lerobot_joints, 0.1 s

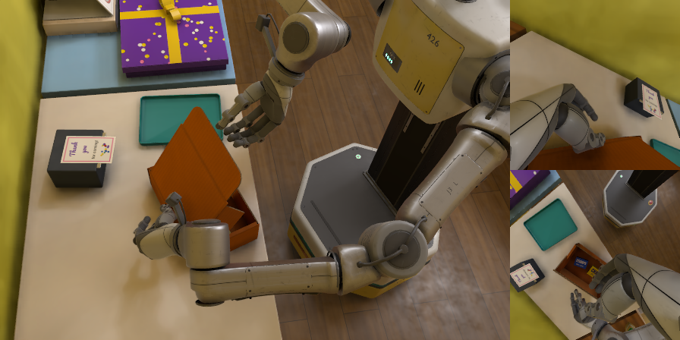R joints 110 38 -80 117 84 -84 -77, 610 31 280, 90 0 -43, -43 0 -90, 27, tips 15 29 134, 24 72 135, 7 73 135, -11 72 131. L joints 66 34 -49 49 -81 58 -138, 784 40 88, -27 -79 -55, -89 -1 45, 15, tips 15 -29 134, 16 -73 135, 7 -47 80, -11 -44 71. Torso joints 618. Base. Camera 870 545 1016, -30 -46 -84, -88 47 5
{"right_j1.pos": 110.2, "right_j2.pos": 38.3, "right_j3.pos": -80.4, "right_j4.pos": 117.4, "right_j5.pos": 84.5, "right_j6.pos": -84.2, "right_j7.pos": -76.6, "right_grip.pos": 26, "right_thumb_x.pos": 15.0, "right_thumb_y.pos": 29.1, "right_thumb_z.pos": 134.4, "right_index_x.pos": 24.5, "right_index_y.pos": 72.4, "right_index_z.pos": 135.2, "right_middle_x.pos": 6.9, "right_middle_y.pos": 72.8, "right_middle_z.pos": 135.1, "right_ring_x.pos": -11.3, "right_ring_y.pos": 72.5, "right_ring_z.pos": 131.3, "left_j1.pos": 65.6, "left_j2.pos": 34.0, "left_j3.pos": -49.0, "left_j4.pos": 49.3, "left_j5.pos": -80.9, "left_j6.pos": 58.3, "left_j7.pos": -137.5, "left_grip.pos": 14, "left_thumb_x.pos": 15.0, "left_thumb_y.pos": -28.7, "left_thumb_z.pos": 134.2, "left_index_x.pos": 16.2, "left_index_y.pos": -72.8, "left_index_z.pos": 135.4, "left_middle_x.pos": 7.1, "left_middle_y.pos": -46.9, "left_middle_z.pos": 80.2, "left_ring_x.pos": -11.1, "left_ring_y.pos": -43.6, "left_ring_z.pos": 71.2, "t1.pos": 617.9, "forward.pos": 0.0, "left.pos": 0.0, "turn_left.pos": 0.0}

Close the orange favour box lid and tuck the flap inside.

{"right_j1.pos": 108.6, "right_j2.pos": 37.7, "right_j3.pos": -81.6, "right_j4.pos": 116.7, "right_j5.pos": 82.4, "right_j6.pos": -83.4, "right_j7.pos": -76.9, "right_grip.pos": 17, "right_thumb_x.pos": 15.9, "right_thumb_y.pos": 34.8, "right_thumb_z.pos": 134.4, "right_index_x.pos": 24.5, "right_index_y.pos": 68.6, "right_index_z.pos": 135.2, "right_middle_x.pos": 6.9, "right_middle_y.pos": 68.0, "right_middle_z.pos": 135.1, "right_ring_x.pos": -11.3, "right_ring_y.pos": 68.0, "right_ring_z.pos": 131.3, "left_j1.pos": 64.9, "left_j2.pos": 33.9, "left_j3.pos": -49.1, "left_j4.pos": 49.6, "left_j5.pos": -81.1, "left_j6.pos": 57.8, "left_j7.pos": -137.6, "left_grip.pos": 14, "left_thumb_x.pos": 14.5, "left_thumb_y.pos": -28.4, "left_thumb_z.pos": 133.7, "left_index_x.pos": 16.0, "left_index_y.pos": -72.4, "left_index_z.pos": 135.4, "left_middle_x.pos": 7.1, "left_middle_y.pos": -47.0, "left_middle_z.pos": 80.4, "left_ring_x.pos": -11.1, "left_ring_y.pos": -43.6, "left_ring_z.pos": 71.3, "t1.pos": 617.9, "forward.pos": 0.0, "left.pos": 0.0, "turn_left.pos": 0.0}
